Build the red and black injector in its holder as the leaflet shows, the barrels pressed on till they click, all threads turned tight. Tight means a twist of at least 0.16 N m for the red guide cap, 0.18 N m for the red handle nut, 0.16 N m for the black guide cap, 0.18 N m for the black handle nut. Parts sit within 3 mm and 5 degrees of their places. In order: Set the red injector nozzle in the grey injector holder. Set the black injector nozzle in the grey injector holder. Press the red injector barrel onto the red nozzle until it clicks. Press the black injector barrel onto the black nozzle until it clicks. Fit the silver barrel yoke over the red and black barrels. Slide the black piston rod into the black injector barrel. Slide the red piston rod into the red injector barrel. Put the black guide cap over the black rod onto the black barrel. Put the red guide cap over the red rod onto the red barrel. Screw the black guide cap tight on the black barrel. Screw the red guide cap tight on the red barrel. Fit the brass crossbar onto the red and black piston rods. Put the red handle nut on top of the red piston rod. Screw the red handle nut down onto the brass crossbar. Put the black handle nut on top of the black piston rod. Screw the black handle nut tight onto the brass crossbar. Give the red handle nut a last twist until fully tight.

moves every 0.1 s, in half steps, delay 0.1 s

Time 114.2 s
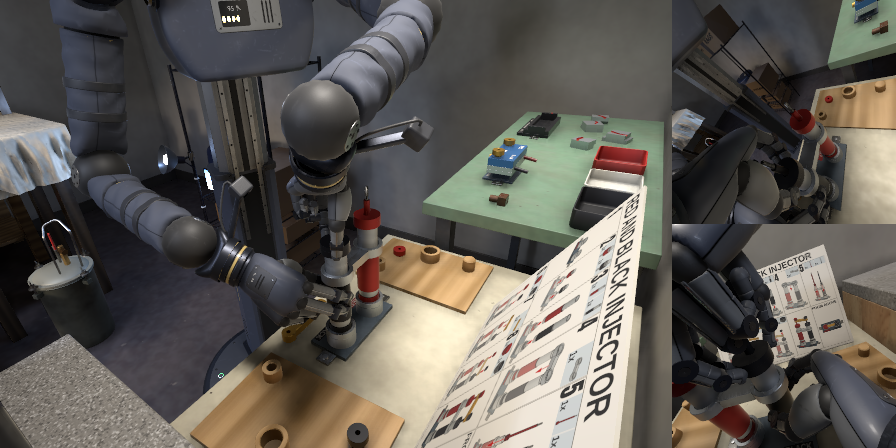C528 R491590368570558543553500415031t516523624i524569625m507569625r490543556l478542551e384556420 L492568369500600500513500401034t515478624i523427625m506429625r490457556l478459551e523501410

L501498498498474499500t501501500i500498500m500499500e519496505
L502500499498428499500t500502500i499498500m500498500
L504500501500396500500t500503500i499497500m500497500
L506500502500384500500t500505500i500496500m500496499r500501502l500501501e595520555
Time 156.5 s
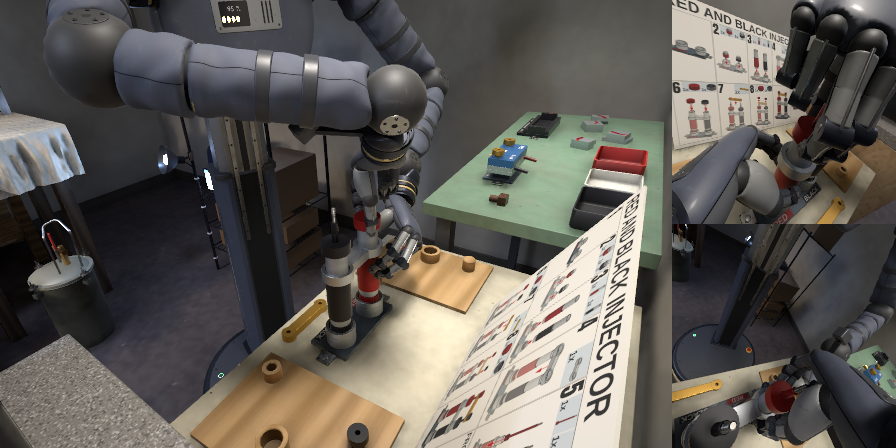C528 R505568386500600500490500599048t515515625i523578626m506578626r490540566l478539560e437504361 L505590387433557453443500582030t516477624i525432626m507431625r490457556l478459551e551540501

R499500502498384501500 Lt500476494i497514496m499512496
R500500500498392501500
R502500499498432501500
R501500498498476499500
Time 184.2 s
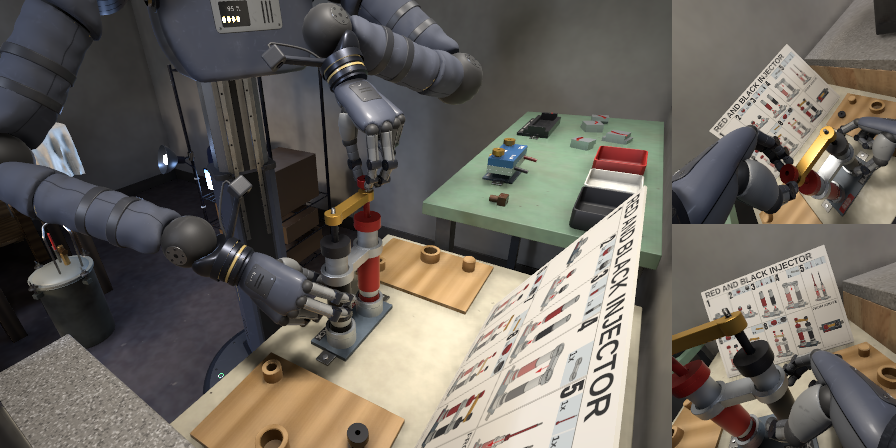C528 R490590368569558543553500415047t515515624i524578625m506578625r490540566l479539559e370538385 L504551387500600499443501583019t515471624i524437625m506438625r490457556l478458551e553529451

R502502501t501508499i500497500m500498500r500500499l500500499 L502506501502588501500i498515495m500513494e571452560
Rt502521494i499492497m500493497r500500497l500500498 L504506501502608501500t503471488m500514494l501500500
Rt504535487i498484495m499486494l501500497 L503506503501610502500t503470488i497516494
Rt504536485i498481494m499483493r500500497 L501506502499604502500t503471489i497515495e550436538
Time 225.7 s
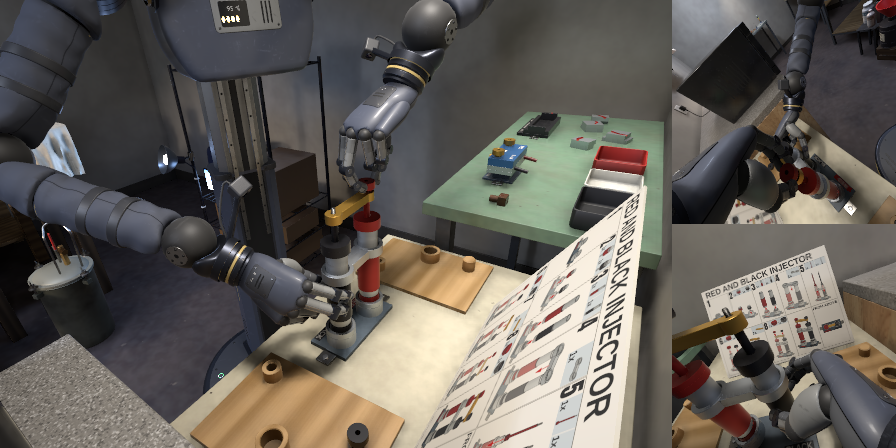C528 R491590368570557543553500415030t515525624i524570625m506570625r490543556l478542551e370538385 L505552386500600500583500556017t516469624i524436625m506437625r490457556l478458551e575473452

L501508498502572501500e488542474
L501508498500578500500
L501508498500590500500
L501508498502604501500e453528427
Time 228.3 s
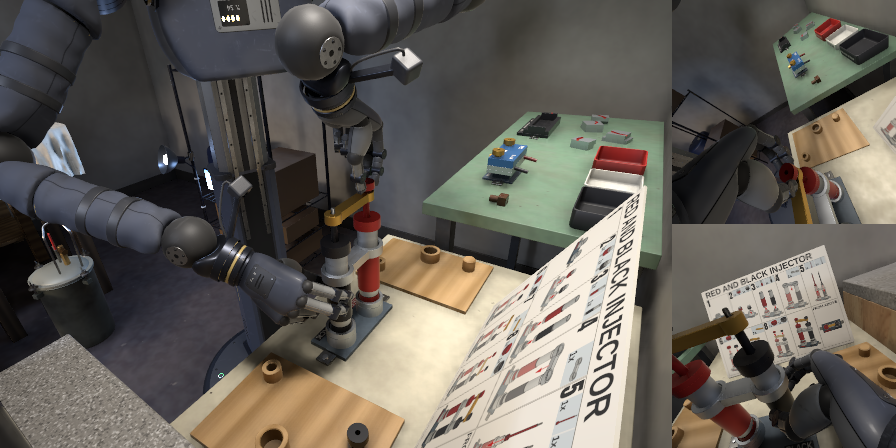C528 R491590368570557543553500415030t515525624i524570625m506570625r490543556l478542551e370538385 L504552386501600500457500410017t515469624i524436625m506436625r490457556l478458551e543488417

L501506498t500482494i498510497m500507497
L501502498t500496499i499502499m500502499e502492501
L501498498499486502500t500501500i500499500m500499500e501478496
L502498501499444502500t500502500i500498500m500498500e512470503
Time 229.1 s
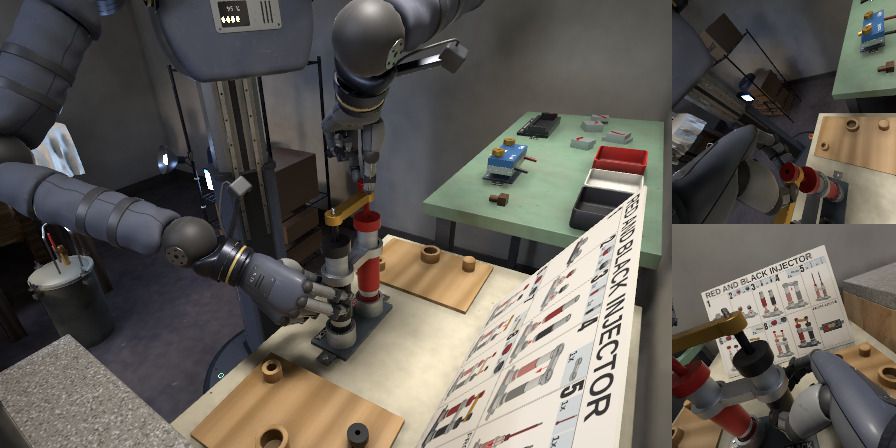C528 R491590368570557543553500415030t515525624i524570625m506569625r490543556l478542551e370538385 L504552385501600500526500403029t515475624i525431625m506431625r490457557l478458551e549485420

L504500501499392502500r500501506l500501504
L504502501500390500500r500501505l500500502
L504500501500390500500r500501503l500500502
L501500502498390501500r500500502e560494585
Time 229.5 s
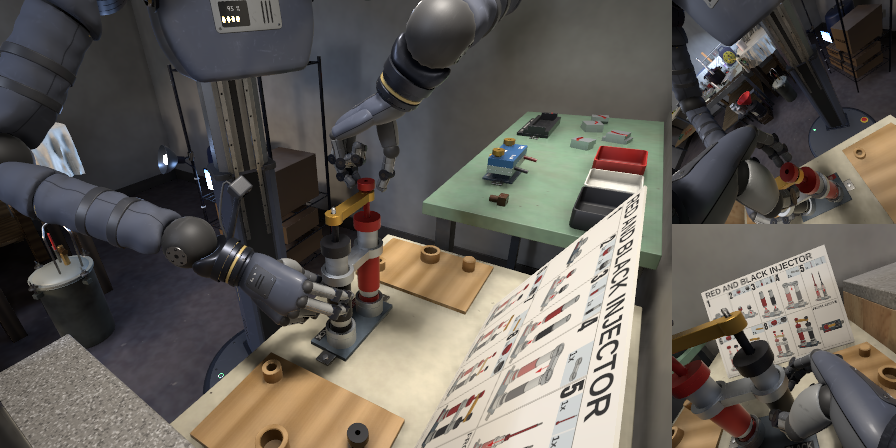C528 R491590368570557543553500415030t515525624i524570625m506569625r490543556l478542551e370538385 L505552386501600501584500445032t515477624i524429625m506430625r490460563l478460556e563488434

L501500502498394501500r500500502l501500502
L501500502499406502500
L501500502500416500500l500500502e526470549
L499500502498424499500r500500501
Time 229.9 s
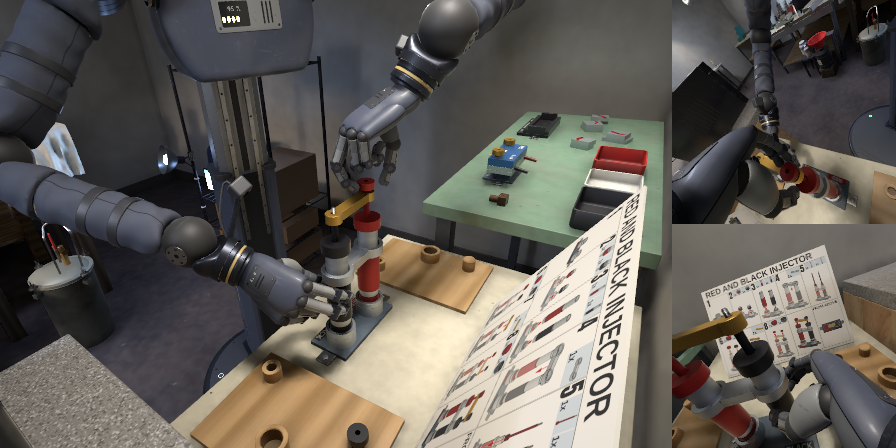C528 R491590368570557543553500415030t515525624i524570625m506569625r490543556l478542551e370538385 L505552386500600501596500529032t515477624i524429625m506430625r490460565l479460558e574485450

L498500499498434499500l500500501
L498500501499440502500e506468510
L499500502499442502500
L499500502502438501500
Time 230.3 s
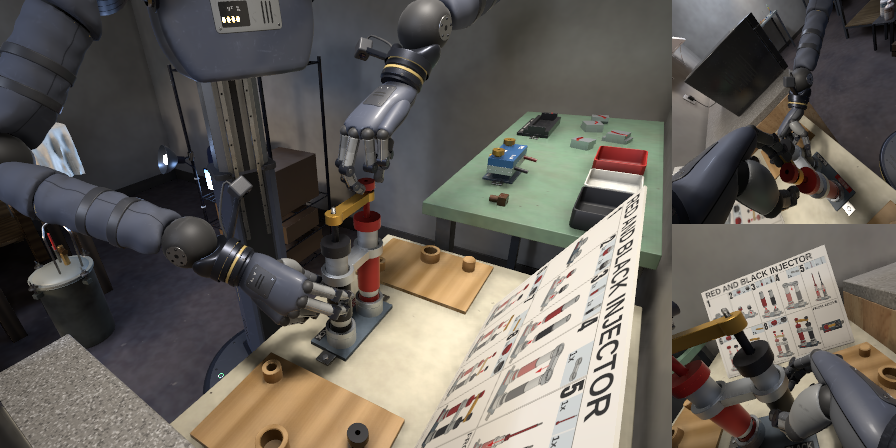C528 R491590368570557543553500415030t515525624i524570625m506569625r490543556l478542551e370538385 L505552387500600500570500571032t515477624i524429625m506430625r490460566l478461559e576478455

L500500500502432501500
L501500498500430500500
L501500498498418499500
L499500498498402499500e471552453
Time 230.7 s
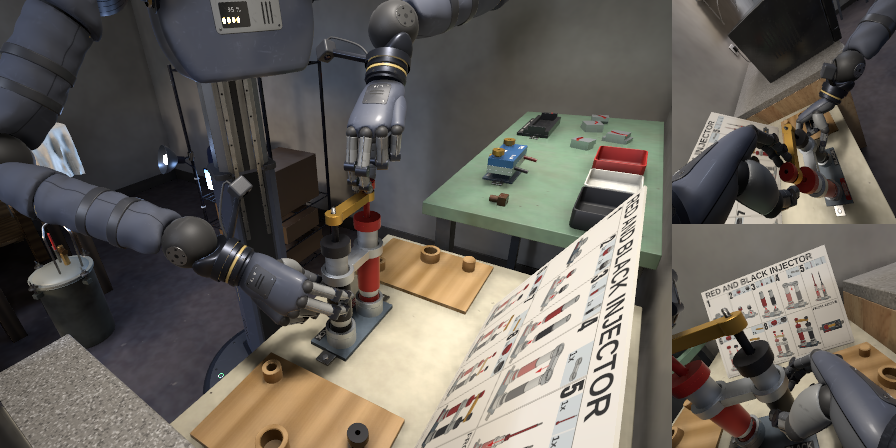C528 R491590368570557543553500415030t515525624i524570625m506569625r490543556l478542551e370538385 L505552387500600501526499597032t515477624i524429625m506430625r490460566l478460559e576484456

L497500497500392500500
L497500495501390498500
L499502498501418498500e448538432
L498502499501464498500
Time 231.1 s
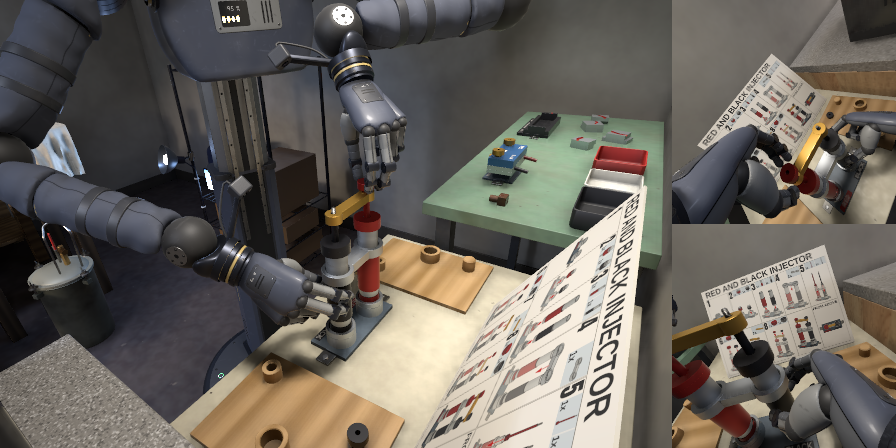C528 R491590368570557543553500415030t515525624i524570625m506569625r490543556l478542551e370538385 L504552387499600499450500587032t515477624i524429625m506430625r490460566l478460559e568496443

L502502501
hold
hold
hold
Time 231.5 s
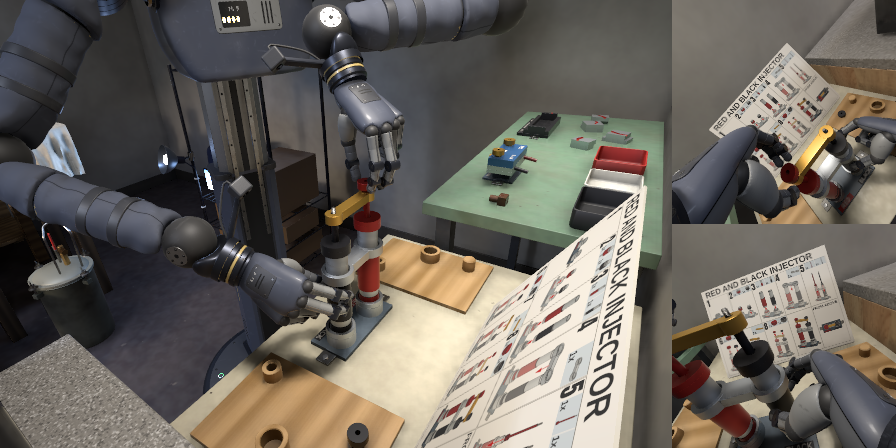C528 R491590368570557543553500415030t515525624i524570625m506569625r490543556l478542551e370538385 L504552387500600500443500582032t515477624i524429625m506430625r490460566l478460559e564498439

Lt500496500i500505500m500504500
L498500499
Lt500496500i500505500m500504500
Lt500496500i500505500m500504500
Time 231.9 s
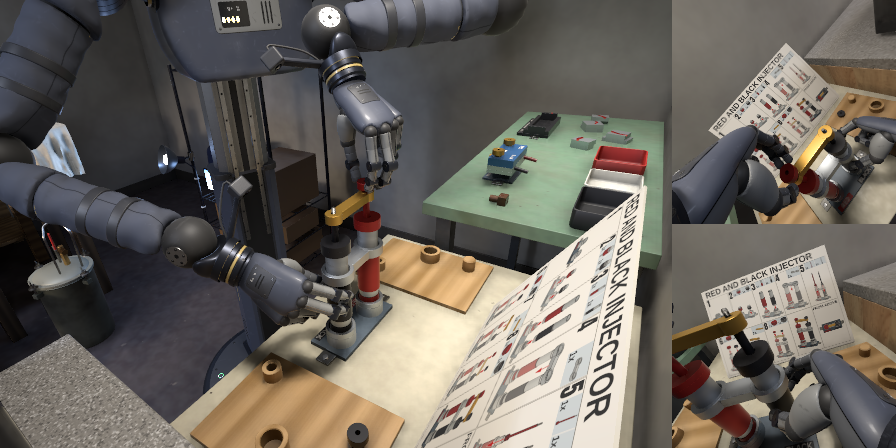C528 R491590368570557543553500415030t515525624i524570625m506569625r490543556l478542551e370538385 L504552387500600500443500582025t515474624i524434625m506433625r490460566l478460559e564498439

Lm500504500
Lt500501500i500501500m500501500
Lt501488497i499506498m500505498r500500498l501500499
Lt503476492i498512496m500510496r500500497l501500497
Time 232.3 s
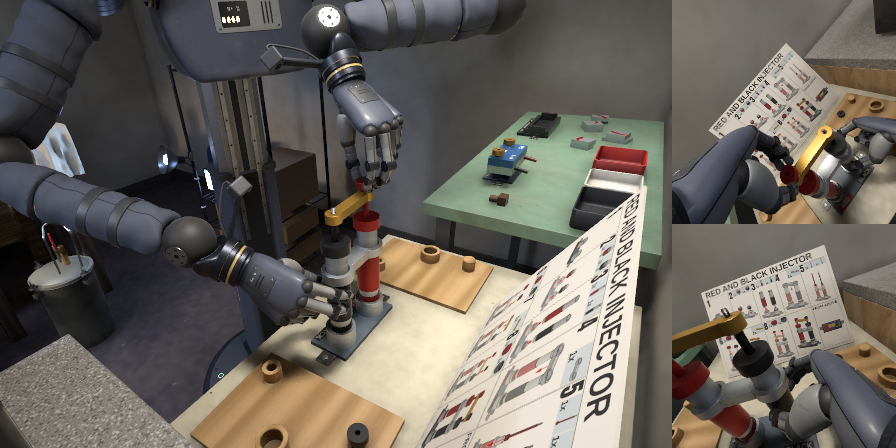C528 R491590368570557543553500415030t515525624i524570625m506569625r490543556l478542551e370538385 L504552387500600500443500582022t515473624i524436626m506435625r490460566l478460559e564498439

Lt504469487i498515494m499514493r500500497
Lt503471488i498515494r500500497l500500498
Lt503470488i497517494m499515494r500500497l500500498
Lt503471488r500500497l500500498
Lr500500497l501499498
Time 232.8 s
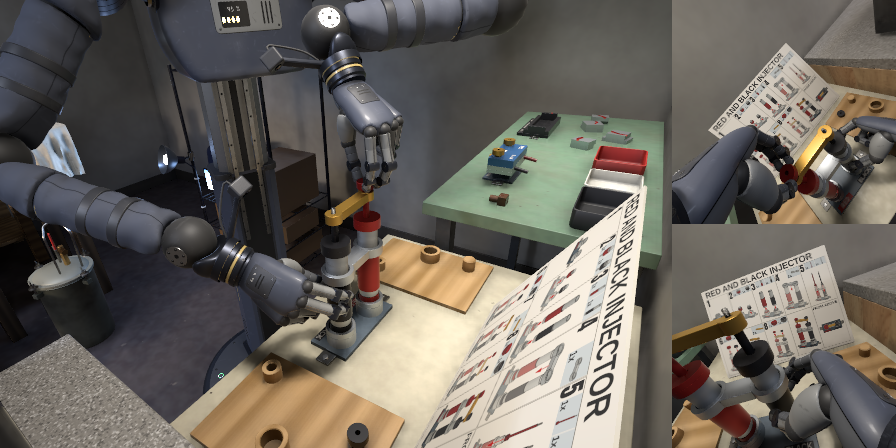C528 R491590368570557543553500415030t515525624i524570625m506569625r490543556l478542551e370538385 L504552387500600500443500582017t515469624i524437625m505436624r490460562l479460556e564498439

L500506500
L500508500500510500500t504472489i498516495m500513494r500499497l500499498
L502508501502552501500t503474490i498515495l500500498
L504508501502592501500m500512495l500500498e557458573
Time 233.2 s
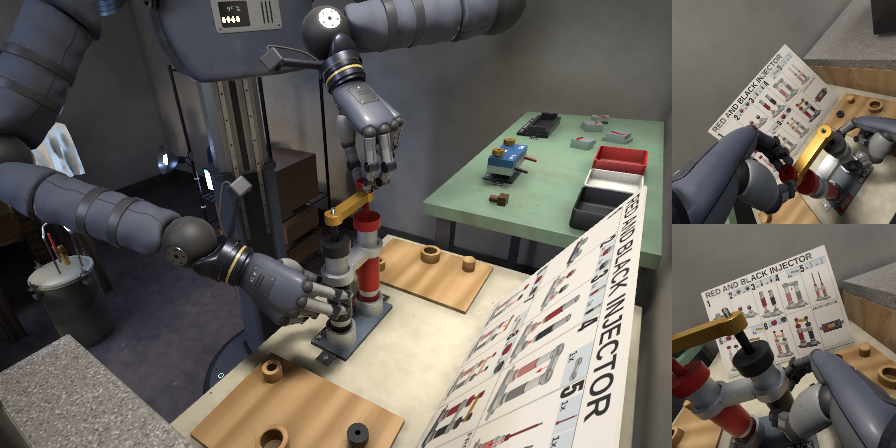C528 R491590368570557543553500415030t515525624i524570625m506569625r490543556l478542551e370538385 L504552387500600499444501583017t515469624i524437625m505437625r490460559l479459554e565498439

L506508502502610501500t503476491i497514495r499499499l500499499e555446579
L504508501499610502500i497513495m500511495e542444567
L502508499499594502500t502477492m500511496r500499499e524446540
L502508499502578501500r500498499e511438511
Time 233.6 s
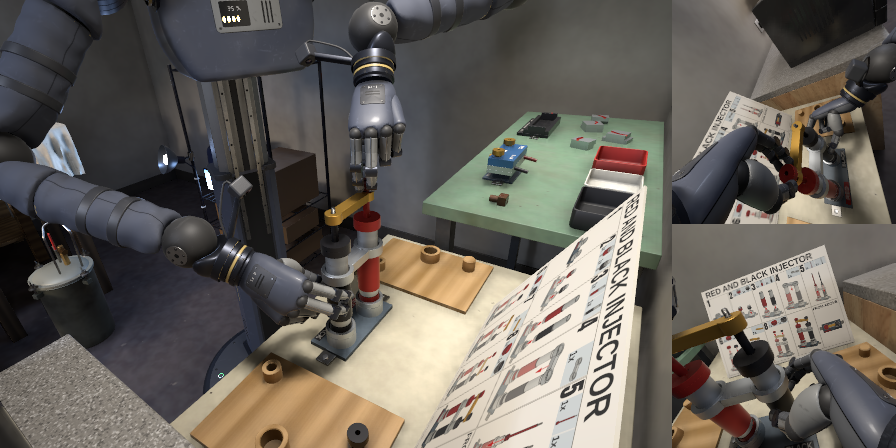C528 R491590368570557543553500415030t515525624i524570625m506569625r490543556l478542551e370538385 L504552387500600500518500598018t515470624i523437625m505437624r490459557l478458551e575487454

Re501504504 L504508499502572501500t502472489i498516495m500513495e500434492
L504508499501564502500t502471488e492442483
L505508497499556502500t501470488i498517494
L505508495500552500500t500471488e495506488
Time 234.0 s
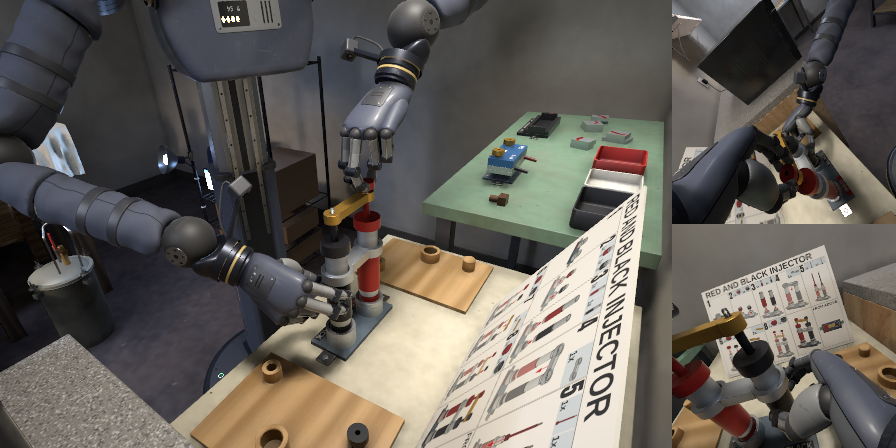C528 R491590368570557543553499415030t515525624i524570625m506569625r490543556l478542551e370538385 L504552387500600500567500575017t517470624i523437625m505438625r490457556l478458551e576473453

L503508495500552500500t500472489e499544496
L502508499499540502500t499472489i498516494m501511495e500550500
Lt498473489e499532502
L500506500502506501500t497474490i498515495
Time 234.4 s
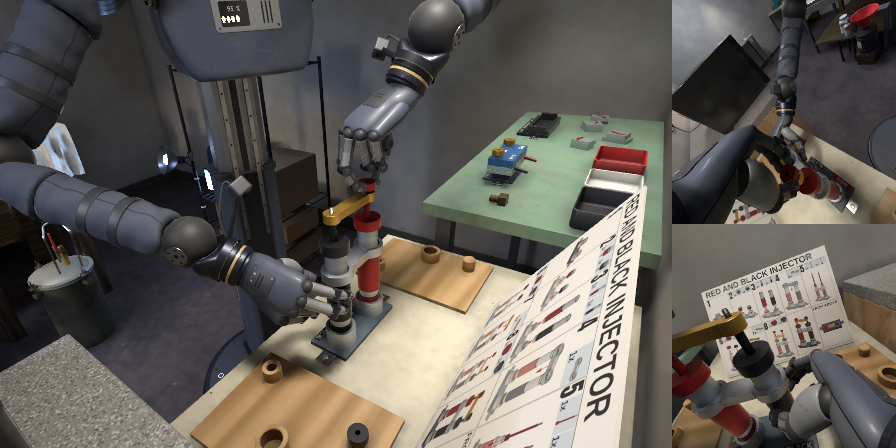C528 R491590368570557543553500415030t515525624i524570625m506569624r490543556l478542551e370538385 L505552386500600499588500547017t518470624i523437625m505438625r490457556l478458551e575478452

Lm500510495
Lt496474490
Lt496476491i498514495m500509496
L500504500500494500500t498488496i499507498m500504498
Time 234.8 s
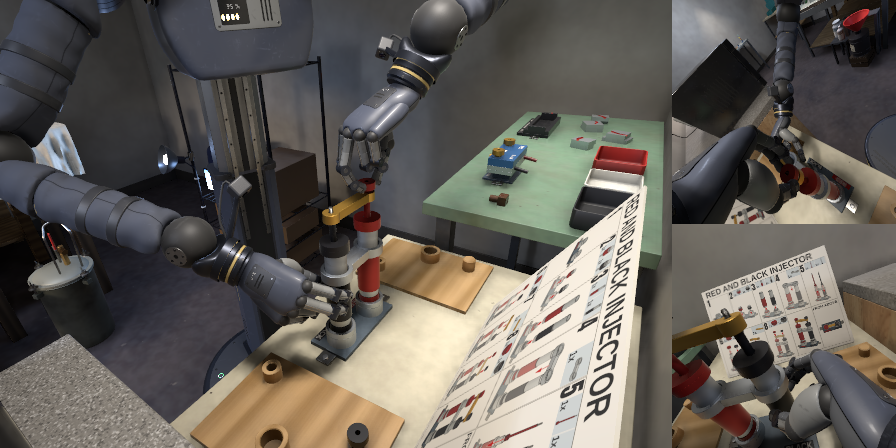C528 R490590368570557543553500415030t515525624i524570625m506569624r490543556l478542551e371537385 L505552386500600500589500545018t518470624i524437625m506438625r490457556l478458551e575479452

L499500502500482500500t501500500i500499500m501500500
L499498502500484500500t501501500i500498500m500499500
L500500500500492500500t500502500i500497500m500498500
L500500500t500503500i500497500m500497500
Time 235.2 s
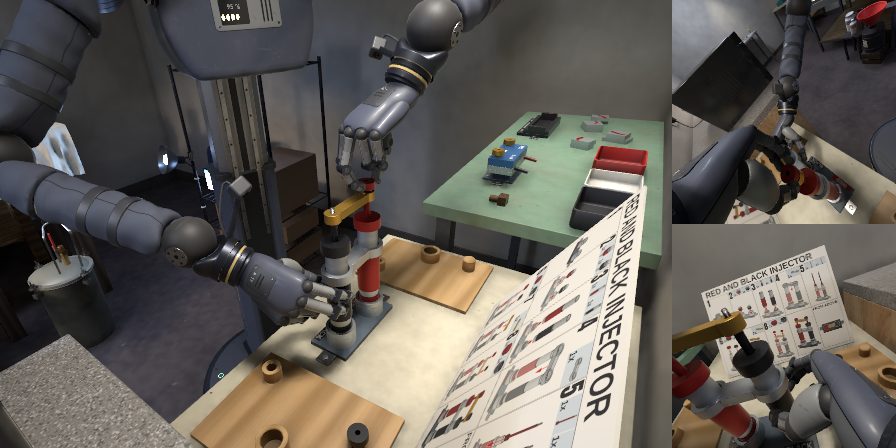C528 R491590368570557543553500415030t515525624i524570625m506569624r490543556l478542551e371537385 L505552386500600500585500553021t518472624i524435626m506436625r490457556l478458551e576477453

Lt499507500i500494500m500492500r500501502l500501501
Lt498506500r500501504l501503503
Ll501502505
Lt498501500r500501506l500501503
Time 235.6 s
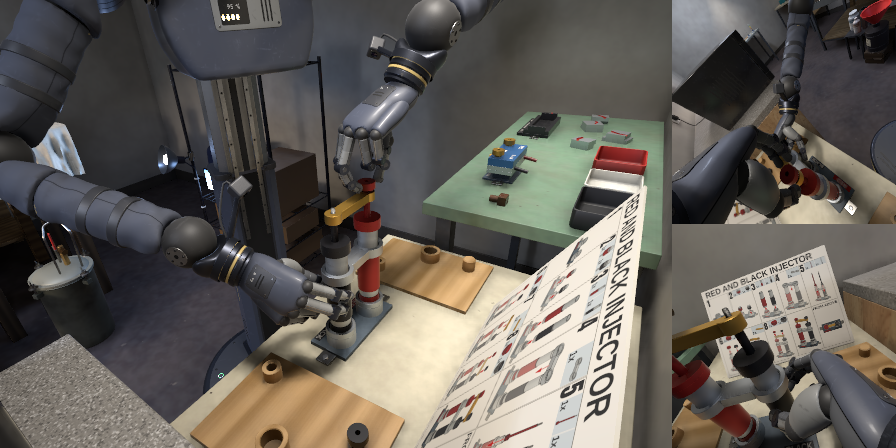C528 R491590368570557543553500415030t515525624i524570625m506569624r490543556l478542551e371537385 L504552386500600500584500554033t517478624i524429625m506429625r490458558l478460553e576477453

Ll500500502
Lr500501504l500500502
L502500499
Lr500500502l500500502
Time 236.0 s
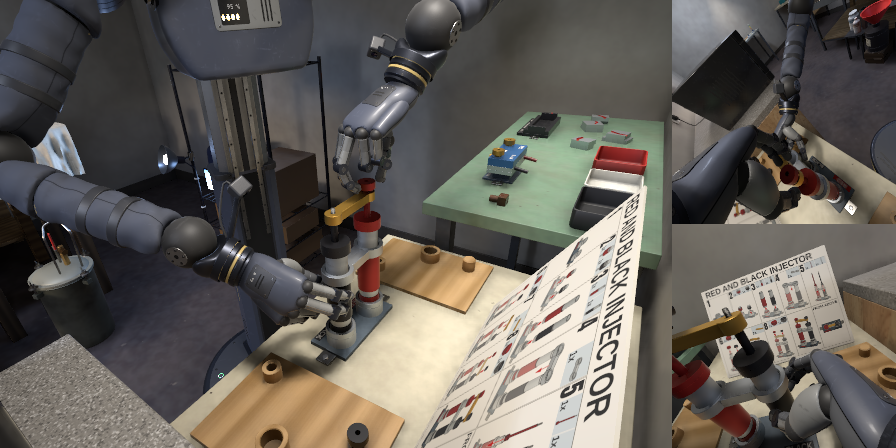C528 R491590368570557543553500415030t515525624i524570625m506569624r490543556l478542551e371537385 L505552386500600500584500554036t515479624i524428625m506428625r490459564l478461557e576477453

L502502501
Lr500500501l500500502
hold
Ll501500501
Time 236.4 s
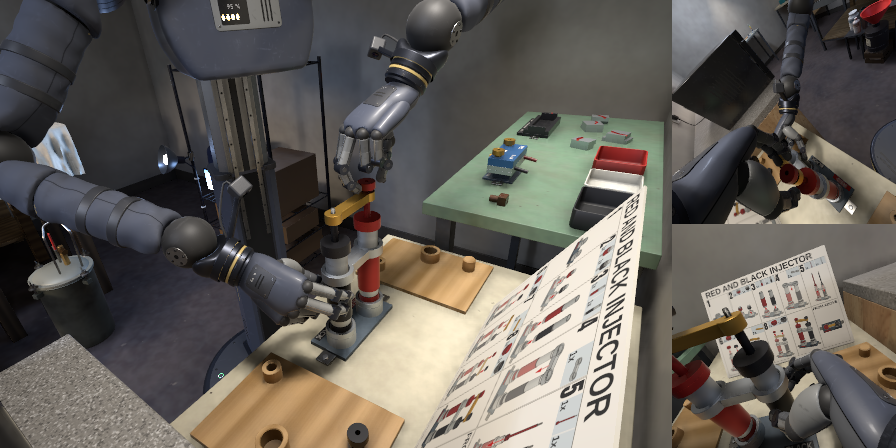C528 R491590368570557543553500415030t515525624i524570625m506569624r490543556l478542551e371537385 L505552386500600500584500554036t515479624i524428625m506428625r490459566l478461559e576477454

Le501516504
Le502532509
Le501540511
Le501534511
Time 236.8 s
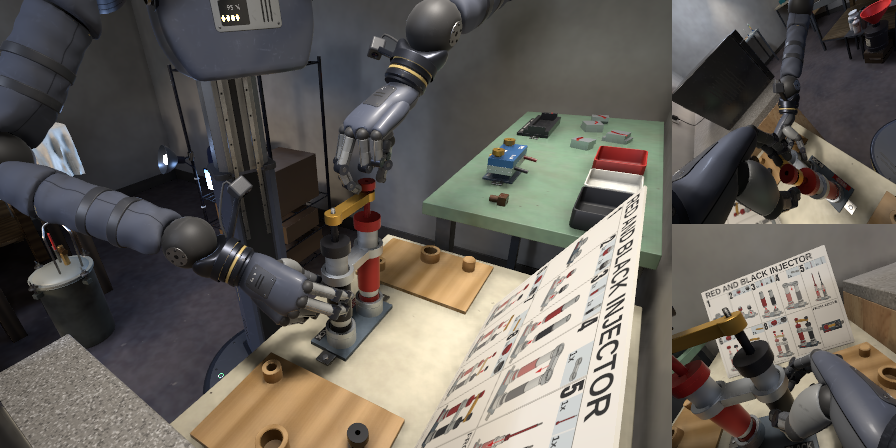C528 R491590368570557543553500415030t515525624i524570625m506569624r490543556l478542551e370538385 L505552386500600500584500554036t515479624i524428625m506428625r490460566l479461560e576480455

hold
hold
Rt502531488m500487495 L501496498t500501500i500498500m500499500
Rt501516496i498491498m500493498 L501478498t500508500i500492500m500492500
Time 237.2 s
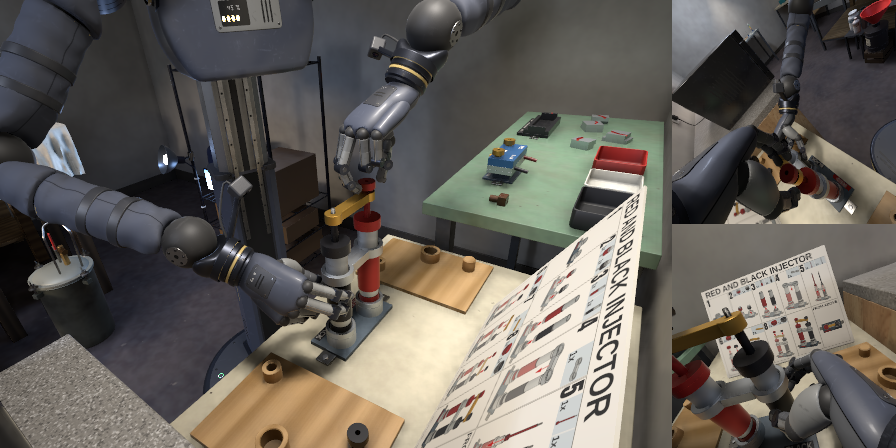C528 R491590368570557543553500415030t515525624i524570625m506569624r490543556l478542551e370538385 L505552386500600500584500554036t515479624i524428625m506428625r490460566l479461560e576485456

R502504501t500499500i500501500m499500500 L503462497501494502500i500492500
Rt500499500i500502500m500502500 L515474492509476513500
R499502502t500498500i500503500m500503500 L525494484515460523500
R501500502t500497500i500503500m500504500 L532512482518450526500
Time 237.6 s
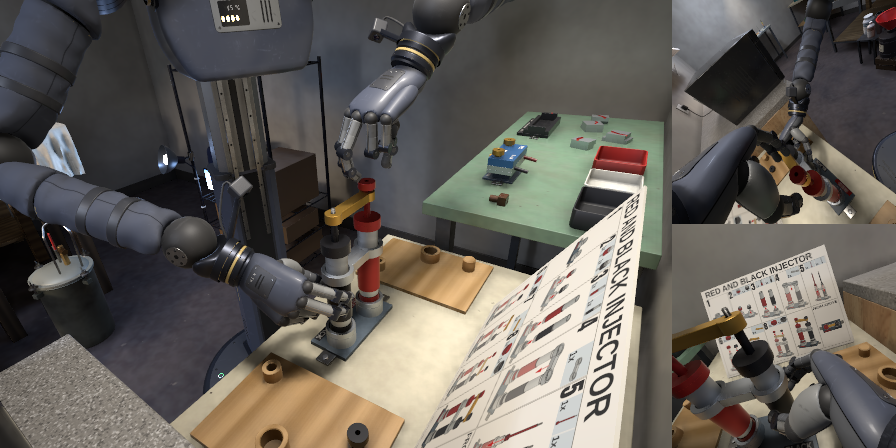C528 R490590368569558543553500415034t515523624i524572625m506571625r490543556l478542551e370538385 L506546385493600504577503564051t515486624i524420625m506420625r490460566l479461560e577483458

R500496500t500490500i500508500m500509500r500498502l500499502 L532524482519446528500e506512522
R488488492r500497504l501498503 L529530485517446529500
R476478483t500494500i500504500m500504500r500498506l501498505 L528528489515446529500
R467472477l500500504 L521528497513444530500
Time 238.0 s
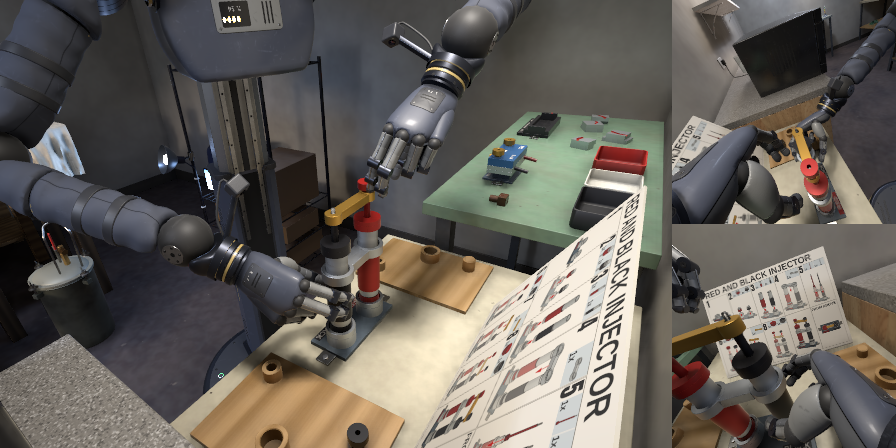C528 R490589368569558543553500415049t515515624i524579625m506579625r490541558l478541553e369537385 L512550382472595510548505587052t515487624i524420625m506420625r490460566l479461560e579486463

R467472468497500505500l500500502 L517530505508444531500
R485486448486498521500r500500502l500500502e501470467 L513530514504446532500
R508504432478498535500r500500502e533484461 L507528521501446533500
R525516432475498541500r500500502l500500502 L501526525499450533500
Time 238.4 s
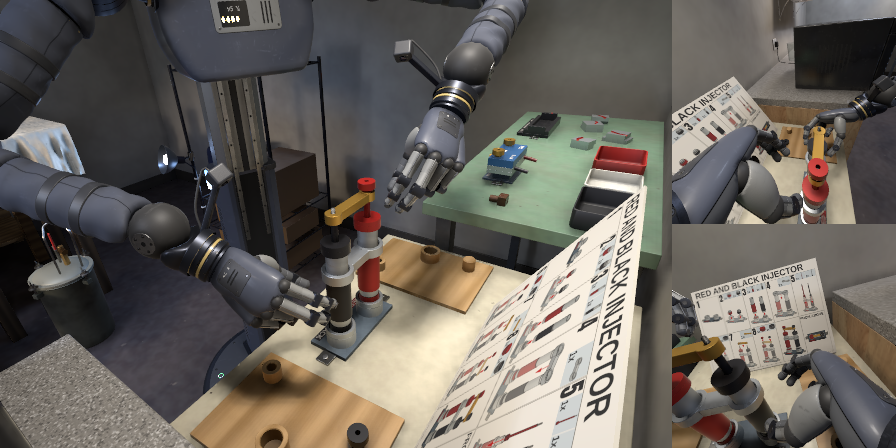C528 R484584357562568539553500415052t515513624i524580625m506580625r490540563l478540557e365530380 L515557383445584496502505600052t515487624i524420625m506420625r490460566l479461560e580491472

R529522437475498541500r500500502 L499526527497456528500
R530522442473498538500r500500502 L497524526495458526500e472584580
R530522444474498536500l501499501 L495524528495458526500e465576576
R530524444476498537500 L495526528495458526500e457574575
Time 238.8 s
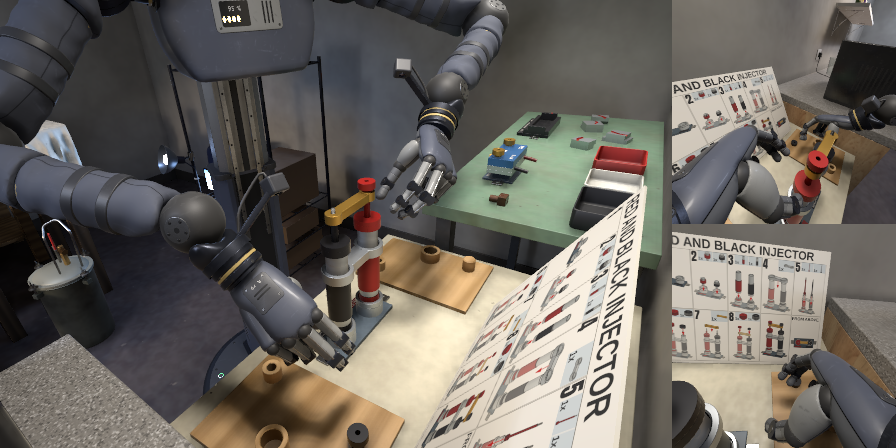C528 R489590343538589525555500416052t515513624i524580625m506580625r490540566l478540559e379531373 L514562387433570474467504594052t515487624i524420625m506420625r490460566l479461560e577507489

R531526440473498538500 L496540524494464521500e446578568
R534528437471498540500 L495558519495470517500e434584561
R529524446476498535500 L496566514497480512500
R521516462483498526500 L500566508
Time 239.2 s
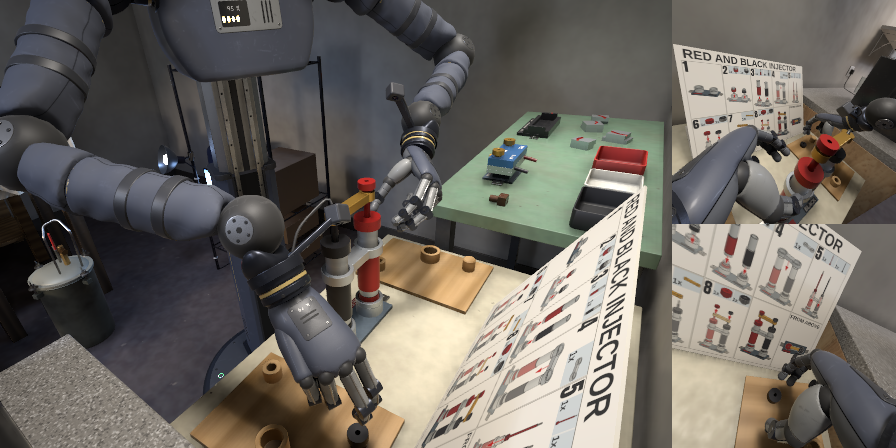C528 R495596329510599507556500417052t515513624i524580625m506580625r490540566l479539560e398530368 L513571391432558455444500583052t515487624i524420625m506420625r490460566l479461560e565523504

R512508480488500515500 L494556498
R504502493 L486548492
L478542488
L473536484
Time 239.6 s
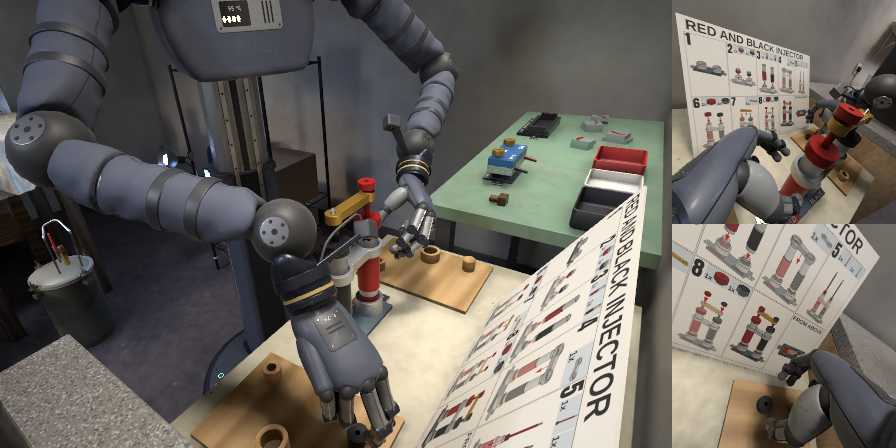C528 R497598325500600500557500418052t515513624i524580625m506580625r490540566l479539560e407529367 L511583391433557453443500582052t515487624i524420625m506420625r490460566l479461560e557532505

L474530481
L476524481
L485514488
L493504496
